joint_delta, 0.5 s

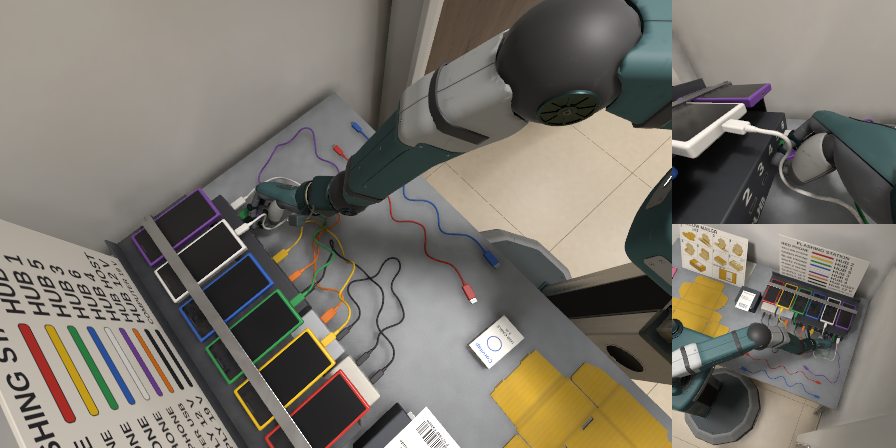R joints -43 83 73 -34 63, 555 512 41, 2 75 -67, 100 -4 -2, 0, tips 10 47 119, 20 44 120, 6 45 62. Torso joints 815. Base. Camera 256 501 719, 27 -16 -95, -64 -76 -5

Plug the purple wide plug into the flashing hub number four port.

R499505490505499500t505488506i496508506m500498512 B500500500
